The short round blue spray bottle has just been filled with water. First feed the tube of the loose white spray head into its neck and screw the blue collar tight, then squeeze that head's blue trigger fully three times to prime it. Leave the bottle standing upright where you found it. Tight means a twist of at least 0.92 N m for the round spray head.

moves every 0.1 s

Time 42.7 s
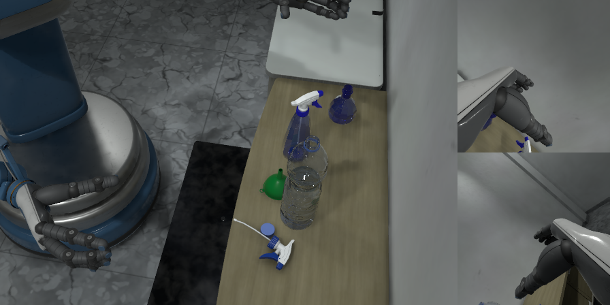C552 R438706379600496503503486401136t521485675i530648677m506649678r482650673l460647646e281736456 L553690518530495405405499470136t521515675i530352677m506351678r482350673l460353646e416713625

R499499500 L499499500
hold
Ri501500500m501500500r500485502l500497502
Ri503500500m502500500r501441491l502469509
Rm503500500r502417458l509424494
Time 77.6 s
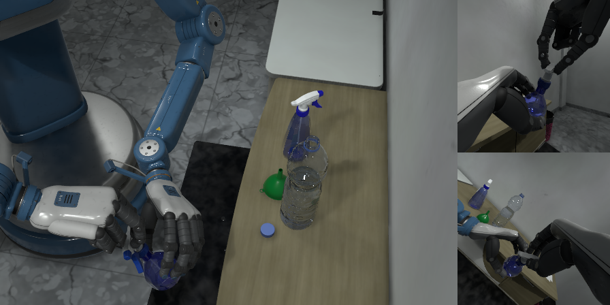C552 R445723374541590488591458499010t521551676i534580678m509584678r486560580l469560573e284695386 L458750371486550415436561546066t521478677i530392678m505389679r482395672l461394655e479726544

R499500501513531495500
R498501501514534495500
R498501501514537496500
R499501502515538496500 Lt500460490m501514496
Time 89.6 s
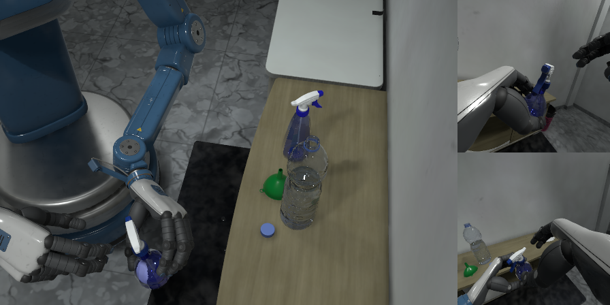C552 R429717370568565534558480421085t521515677i534622678m509621678r486558593l470556584e268711411 L453752373489546412413539531065t521478677i530393678m505390678r482395672l461394655e463734544

R505524500528516494500i500499500m500498500 L490501502499488513500
R513524505523513495500i500498500 L492501502499490511500
R518521509515509497500i500498500m500499500 L495500501499493508500
R519517511509506498500 L497500502499495505500
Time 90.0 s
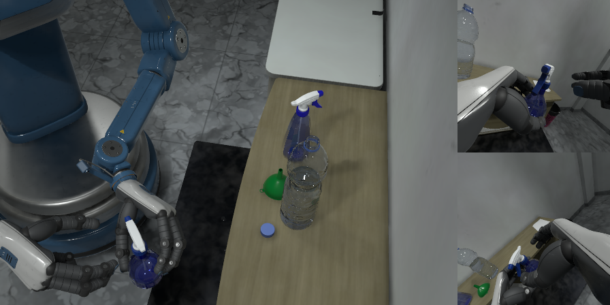C552 R433726371580546539541505409084t521514676i534620678m509619678r486557593l469555584e275723424 L450752373494543410405524518065t521478677i530393678m505390678r482395672l461394655e452738542

R516510509i500499500 L498499501
R511506507501501500500
R506502504 L500498500501500500500
hold
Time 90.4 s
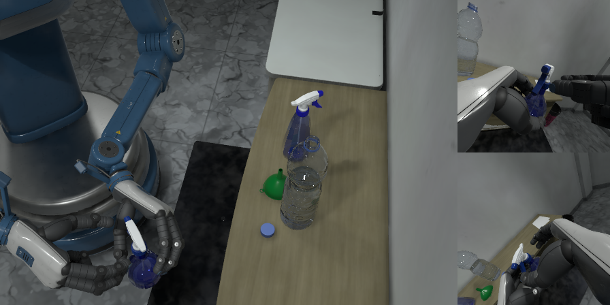C552 R438729374582543539539509408084t521514676i533619678m509619678r486557593l469555584e280727428 L450753373496544410404522516065t521478677i530393678m505390678r482395672l461394655e450738542

hold
hold
hold
hold
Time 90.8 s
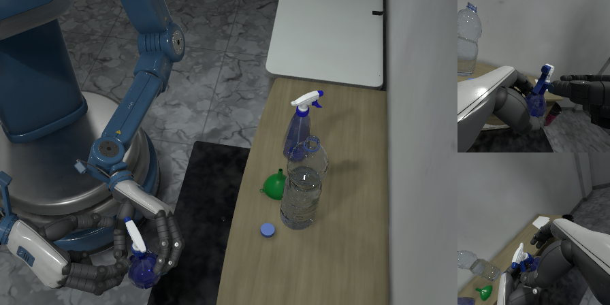C552 R438729374582543538539508408084t521514676i533619678m509619678r486557593l469555584e280727428 L450752373495544410404522516065t521478677i530393678m505390678r482395672l461394655e450738541

R501499502 L501498502
hold
hold
hold
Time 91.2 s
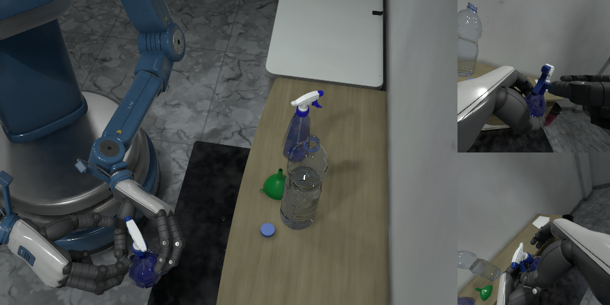C552 R438729374581543538539508408084t521514676i533619678m509619678r486557593l469555584e280727428 L450752373495544410404522516065t521478677i530393678m505390678r482395672l461394655e450738542

R505501503499497501500t500502500i500498500m500498500
R509503505498493501500t500504500l501500500
R514506507498492501500t501512500i500494500m500494499r500500497l501501498
R516508509498493501500t500502500i500498500m500498500r500500501l501500500
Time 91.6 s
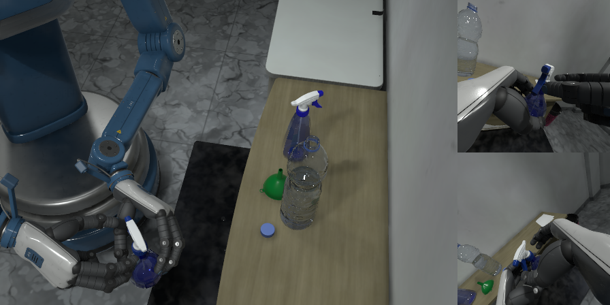C552 R442731376578545544546507411076t521519677i533616678m509616678r486557592l470556584e282725423 L450752373496544410404522516065t521478677i530393678m505390678r482395672l461394655e450738542

R515507509t500506500i500496500m500496500r500499500
R510504507t500496500i500501500m500501500r500500502
R505501505t500497500i500501500
hold
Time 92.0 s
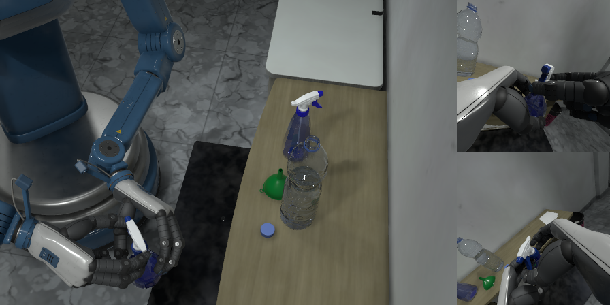C552 R446733379576546546549507413074t522519677i533615678m509615678r486557594l470555584e285725423 L450752373495544410404522516065t521478677i530393678m505390678r482395672l461394655e450738542

hold
Rt500502500i500498500m500498500
R500499500t500505500i500495500m500495500
R501499500t500505500
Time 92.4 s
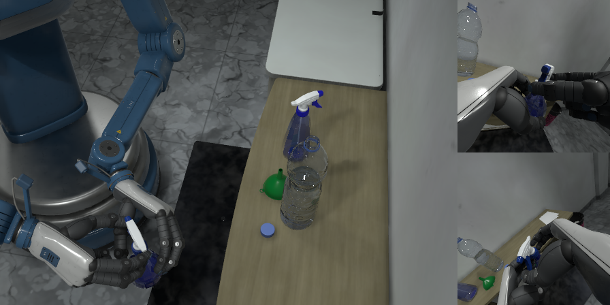C552 R446734379576546546548507413071t522520677i533613678m509613678r486557594l470555584e286726423 L450752373495544410404522516065t521478677i530393678m505390678r482395672l461394655e450738542

Rt500504500i500495500m500495500
Rt500501500i500499500m500499500
Rt500509499i500495499m500496499r500500498l500501498
Rt501518497i499491499m500491498r500500496l500500496
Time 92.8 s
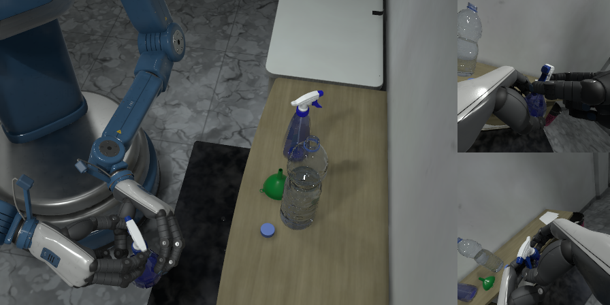C552 R447734378576546546548507413062t522526676i533608678m509609678r486557593l470556584e286726423 L450752373495544410404522516065t521478677i530393678m505390678r482395672l461394655e450738542

Rt501524495i499488498m500488497r500500496l501500496
Rt501516497i499492499m500491498r500500496l501501496
R500499499t500514497i499492499m500490498r500500496l501501496 Lt503459491i499520496r501504499
R501499498t501513498i499492499r500501496
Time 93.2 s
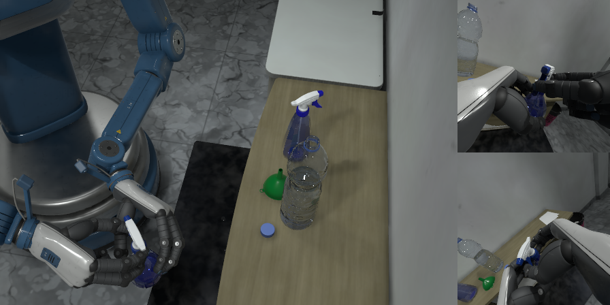C552 R447734378576546546548507413048t522535675i533603677m509605677r486557587l470557578e286726423 L450752373496544410404523516065t520479677i530394678m506390678r482395672l461394655e450738542

R502499497t501518496i499488498m500487497r500501496l500501497
R502499498t501519496m500487497r500501496l500501497
R502499498t501519496i499489498r499501496l500501497
R501499498t501520496m500488498r499501497l500501497
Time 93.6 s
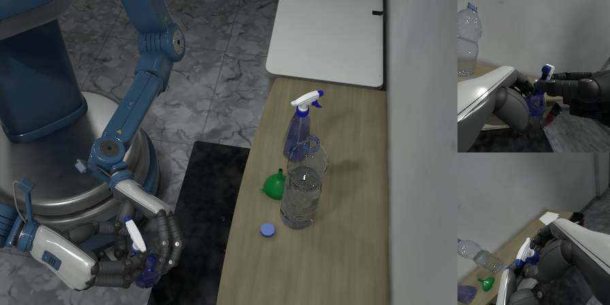C552 R448734377576546546549507413042t522536675i533599677m509601677r486558582l470558574e287725421 L450752373495544410404522516065t521478677i530393678m506390678r483395672l461394655e450738542

Ri499490498r499502498l500501498
Rt501515497i499493499m500492498r500501499
R499499502t500505499i500498500m500498499r500500501l500500501
R498498505t500500499i500501500m500501499r500499501l500499501
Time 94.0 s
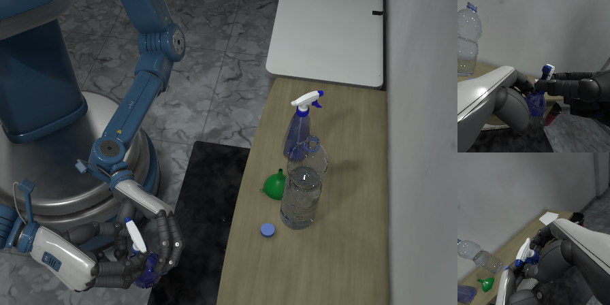C552 R447734376576546546549507413044t522535676i533599677m509601678r486559581l469559573e287725421 L450752373495544410404522516065t521478677i530393678m506390678r483395672l461394655e450738542

R497498506t500501499
R498499506t500503499i499500499m500499499
Rm500498499l501500500
Rt499504500i500499500m500498500r500499512l501498511
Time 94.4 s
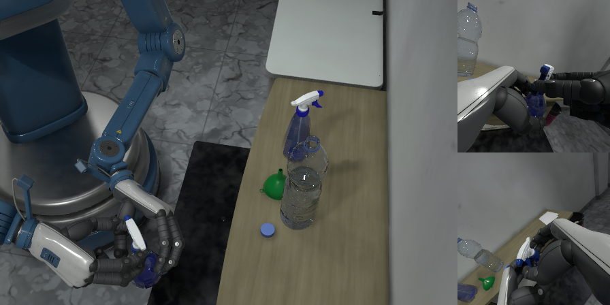C552 R447734378576546546548507413054t523529676i533603677m509605678r486558582l469558574e286726423 L450752373495544410404522516065t521479677i530394678m506390678r483395672l461394655e450738542

R500499500t500513499i500493500m500493499r500499509l501498508
R501499498t500523496i499489499m500489497r500501502l501500502
R502499497t501526494i498487497m500487496r500500496
R502499498t501523494i498487497m500487496r500500496l501501497
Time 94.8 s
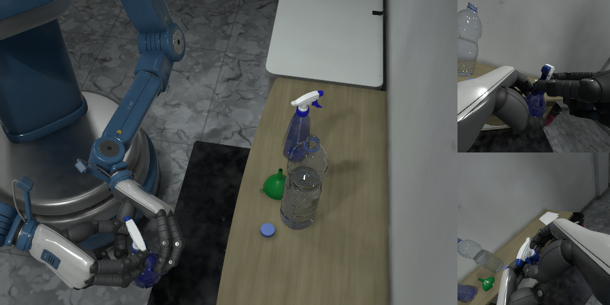C552 R447734377576546546549507413044t522536676i534600678m509602677r486558588l470557579e286725422 L450752373495544410404522516065t521479677i530393678m506390678r483395672l461394655e450738542

R502499498i499488498m500487497r500501496l501501497
R502499498r500501496l501501497
Rr500501496l500501497e501496494
Rt501515497i499493498m500492498
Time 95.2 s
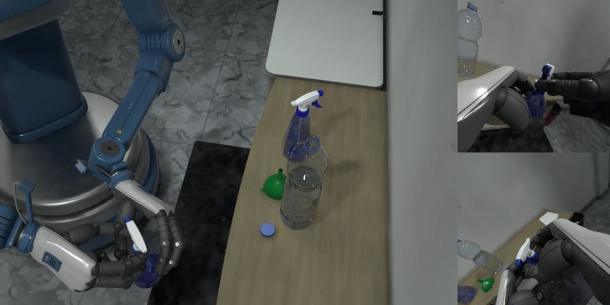C552 R448734376576546546549507413041t522537675i534597678m509600677r486559583l470558575e287725421 L450752373495544410404522516065t521478677i530393678m506390678r483395672l461394655e450738542

R499499502t500505499i499498499m500498499r500500501l500500501
R497499505t500501500i500501500m500501500
R497498506t500501500r500500502
R497499505i500499500m500499499
